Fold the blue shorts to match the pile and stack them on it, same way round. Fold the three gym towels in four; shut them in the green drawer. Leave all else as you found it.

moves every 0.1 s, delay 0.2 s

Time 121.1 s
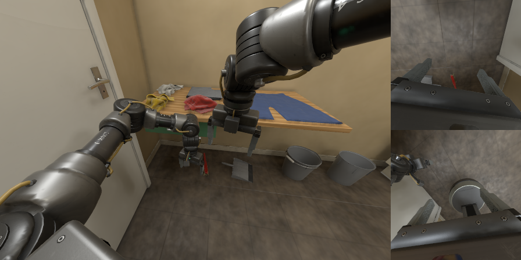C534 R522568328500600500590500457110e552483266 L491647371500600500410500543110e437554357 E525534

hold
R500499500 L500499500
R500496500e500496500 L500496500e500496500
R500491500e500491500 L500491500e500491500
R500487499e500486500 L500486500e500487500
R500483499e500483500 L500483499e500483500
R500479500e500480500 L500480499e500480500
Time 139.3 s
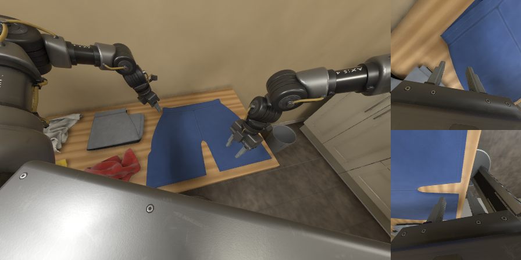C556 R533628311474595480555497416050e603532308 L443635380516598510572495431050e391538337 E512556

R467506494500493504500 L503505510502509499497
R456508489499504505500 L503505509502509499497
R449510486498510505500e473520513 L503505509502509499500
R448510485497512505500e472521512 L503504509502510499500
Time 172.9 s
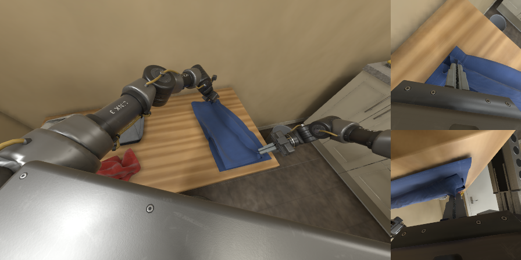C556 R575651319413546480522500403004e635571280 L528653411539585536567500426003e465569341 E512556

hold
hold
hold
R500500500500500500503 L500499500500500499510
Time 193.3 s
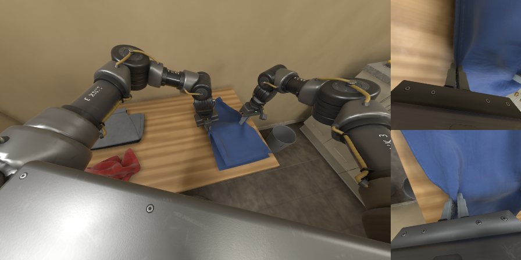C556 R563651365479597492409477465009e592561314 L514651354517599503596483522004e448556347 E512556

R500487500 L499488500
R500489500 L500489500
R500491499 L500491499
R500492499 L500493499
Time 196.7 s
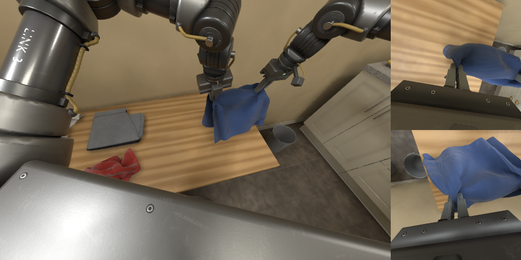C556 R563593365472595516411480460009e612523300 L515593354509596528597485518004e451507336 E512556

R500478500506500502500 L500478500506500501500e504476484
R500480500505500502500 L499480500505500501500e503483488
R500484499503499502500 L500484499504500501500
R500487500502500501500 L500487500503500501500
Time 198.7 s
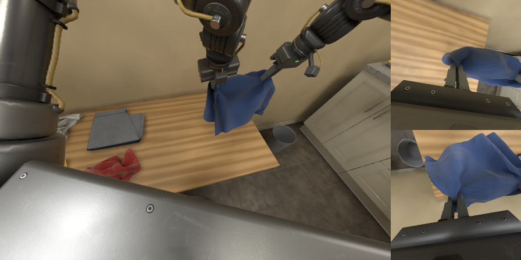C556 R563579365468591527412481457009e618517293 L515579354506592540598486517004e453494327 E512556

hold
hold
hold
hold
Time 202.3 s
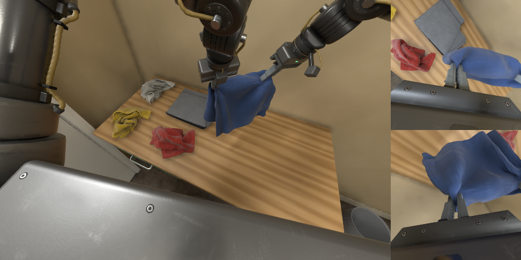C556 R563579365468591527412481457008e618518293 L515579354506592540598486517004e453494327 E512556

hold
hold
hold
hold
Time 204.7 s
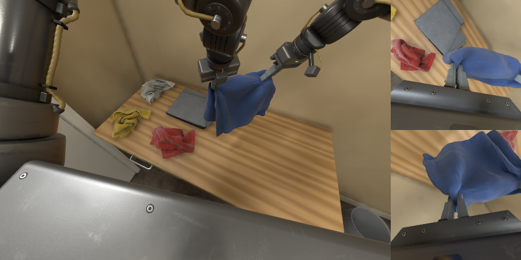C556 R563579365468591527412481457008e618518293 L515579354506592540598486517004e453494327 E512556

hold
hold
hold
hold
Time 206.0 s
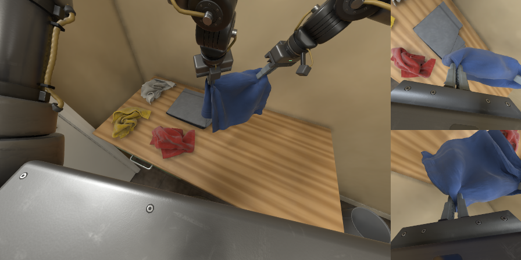C556 R560579370469590531409482462008e615518296 L511579362508591541598486511004e449495329 E512556

R486500519503507500500 L486500532504507500500
R486500519503507500500 L485499533504507500500
R486500520504507501500 L484500533504507500500
R486500519504507501500 L485500532504507500500e482506504
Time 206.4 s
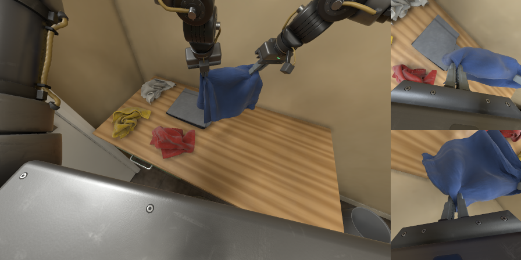C556 R554580378472588538406482471008e610519300 L506580375513589545599486500004e441498332 E512556

R487500519504507501500 L485500532504507500500e484506504
R487500519504507500500 L486499532504507500500e484507504
R487500520504507500500 L486500533504507500500e484509505
R486500520504507501500 L486501532504507500500
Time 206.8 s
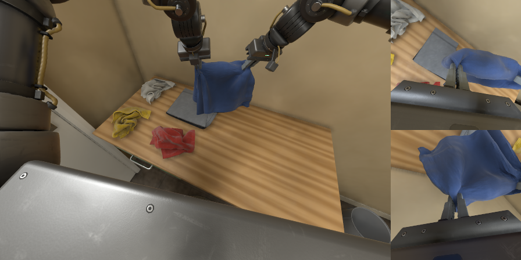C556 R548580387475585546404483480008e601521306 L499580391518586548598486488004e432502335 E512556

R487501519504507501500 L487501531504507500500
R489502518504507500500 L489501530504507500500
R490502519504507499500 L491502530504506499500
R490503519504506499500 L492503529504506499500
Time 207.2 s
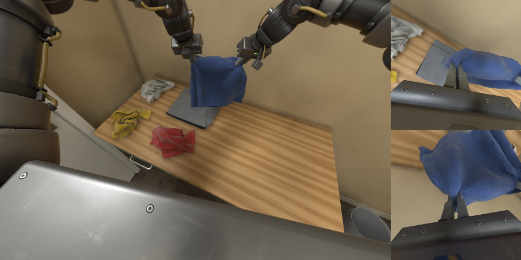C556 R544581394479583552402482488008e596522309 L494581402522584550597487479004e428506337 E512556

R490504519503506500500 L492503528504506499500
R491504519504506500500 L492504528503506499500
R491503519504506499500 L493504528503506499500
R491504519504506499500 L494504527504506499500
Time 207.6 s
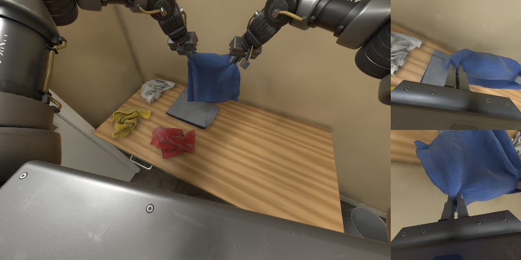C556 R539582404485580558401483497008e585525313 L491582416528581552594487469004e426512340 E512556

R491504518504507499500 L494503527504506499500
R491504518504507500500 L493503528504506499500
R490503519504506500500 L493503528504507499500
R491503518503506499500 L494504527504506499500
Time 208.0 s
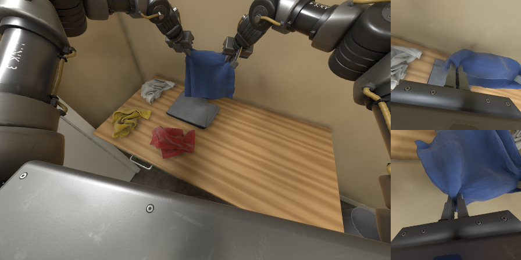C556 R535584412491577563401484505008e575528316 L488584428534578552591487460004e427518342 E512556

R492503517504506499500 L494504526504506499500
R492502515504506499500 L494503523504505499500
R493502514503505500500 L495502520503505499500
R495502511502504500500 L496501516502503499500
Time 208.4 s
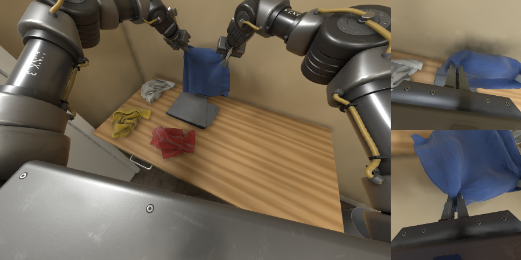C556 R532586418496575566402485511008e566530318 L486586438539575553587488453004e429524344 E512556

R496502508502503499500 L497501513502502499500
R498500504 L499501507
R500499501 L499499502
hold
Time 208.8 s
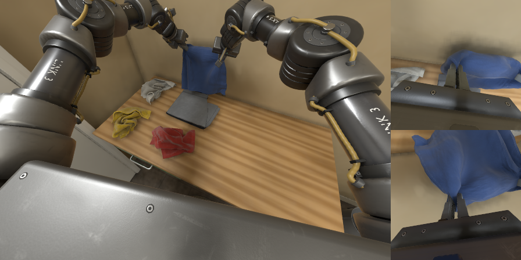C556 R529587423500573569402485516008e554534318 L484587444542573553585488449004e434530346 E512556

hold
hold
hold
hold
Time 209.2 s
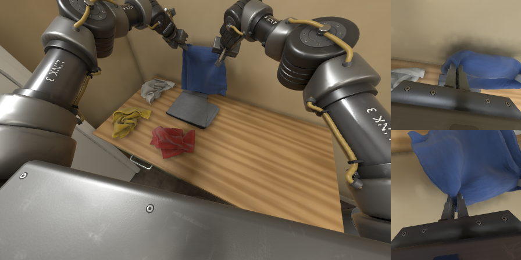C556 R530587423500573569402485516008e554534319 L484587444542573553585488449004e434530346 E512556

hold
hold
hold
hold
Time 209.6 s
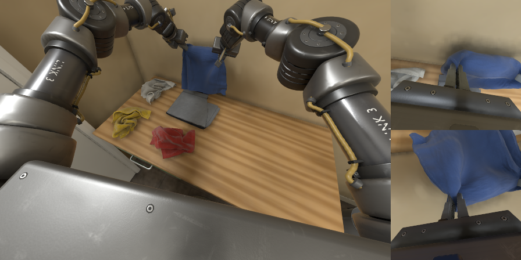C556 R530587423500573569402485516008e554534319 L484587444542573553585488449004e434530346 E512556

hold
hold
hold
hold
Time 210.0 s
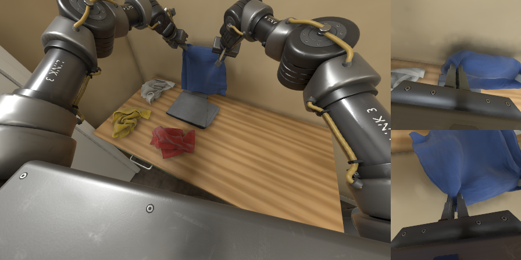C556 R530587423500573569402485516008e554534319 L484587444542573553585488449004e434530346 E512556

hold
hold
hold
hold
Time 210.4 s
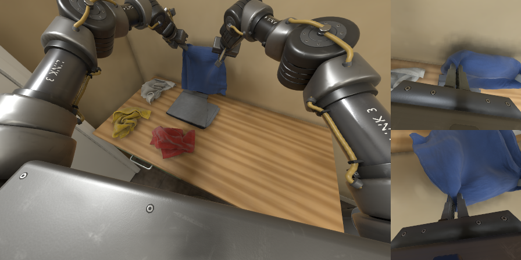C556 R530587423500573569402485516008e554534319 L484587444542573553585488449004e434530346 E512556

hold
hold
hold
hold
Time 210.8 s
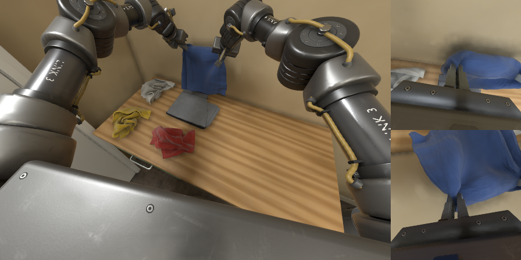C556 R530587423500573569402485516008e554534319 L484587444542573553585488449004e434530346 E512556

hold
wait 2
R500502499 L500502499
R500505499 L500505499
R500508498501500500500 L499508499501501500500
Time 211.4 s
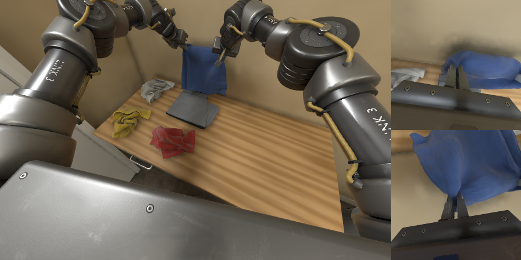C556 R530587423500573569402485516008e554534319 L484587444542573553585488449004e434530346 E512556

R500509498 L499510499
R500511498501500500500 L499512498501500500500
R500513498501500500500 L499512498502500500500
R500514497502501500500 L499513497
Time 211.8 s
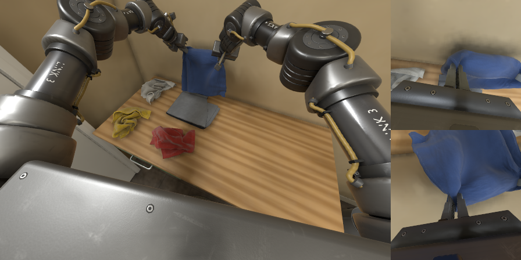C556 R529591423500572569402485516008e556536319 L484591444543573553585488448004e433532346 E512556

R499514495 L499513496501500499500
R498512493501500500500 L497513494501500499500
R497511491501500500500 L496512491
R495510487 L493510487501500500500
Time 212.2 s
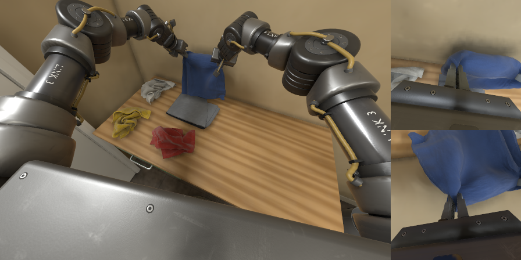C556 R529597421500571571402485516008e560539319 L484597443543572555585489448004e430535346 E512556

R493509483 L492508484
R492509481 L491508481
R491509479 L490508479
R491509479 L490509479
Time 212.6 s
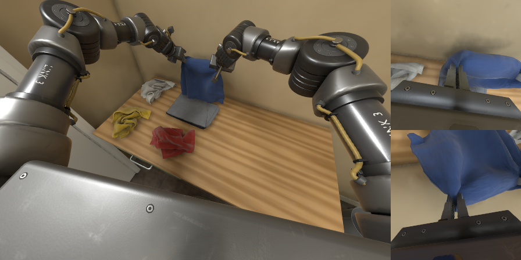C556 R527601416500570571402484516008e565540320 L481601438544571555585489448004e422535346 E512556

R490509478e506498499 L489509478
R490510477 L489509477
R490510476 L488509477
R489511476 L488511476e474507493
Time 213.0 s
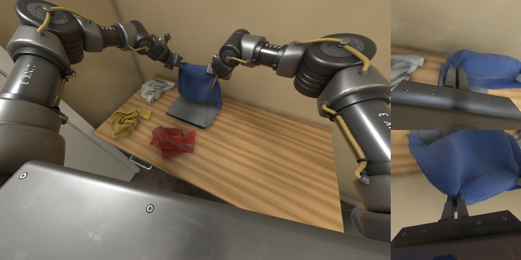C556 R522605407500570571402484516008e568541319 L477605429543571555585489448004e412534344 E512556

R489511477 L488512476e473512493
R489513477 L488513477
R490514478 L489514478
R491515478 L490515479
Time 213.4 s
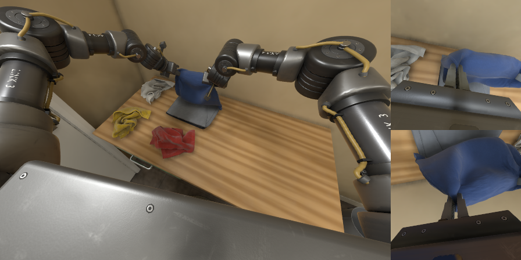C556 R518610398500570571402484516008e569542319 L472610419544571555585489448004e401536341 E512556

R491515479 L490515479
R491516480 L490516480
R491517481 L490518481
R492518482 L491518482
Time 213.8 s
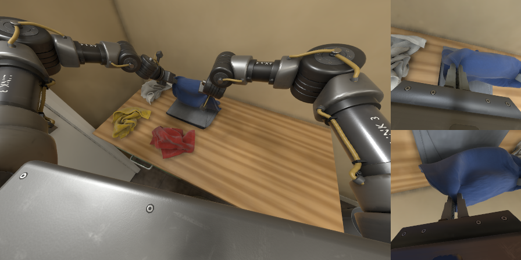C556 R513617388500570571402484516008e568546320 L468617410544571555585489448004e392540338 E512556

R493518483 L491518483
R493519483 L492519484
R493518485 L492520485
R494518486 L493519486
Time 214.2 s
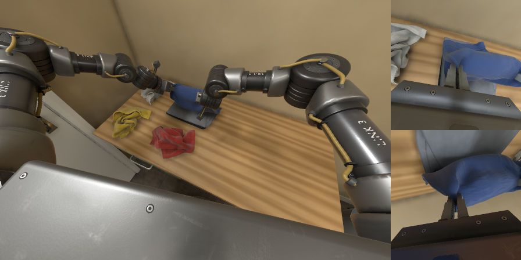C556 R510625381500570571402484516008e566551320 L464625403544571555585489448004e387544336 E512556

R495518488 L493519488
R495518489e493511500 L495518489e491517494
R496518490e492509499 L495518490
R496517491 L495517491
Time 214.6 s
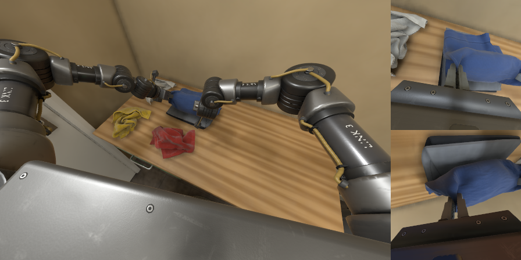C556 R508632377500570571402484516008e565556320 L462632398544571555584489448004e385548334 E512556

R497515492 L496515493
R498515493 L497514494
R498513494 L498514495
R499511496 L498512496
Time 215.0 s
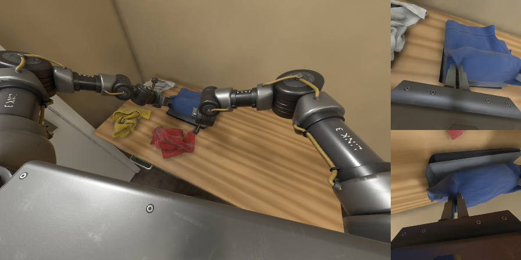C556 R506639373500570571402484516008e562561320 L460639395544571555584489448004e382555333 E512556

R499510497 L498510497
R499508498 L498508498
R499507498 L499507499
R500506498 L499506499
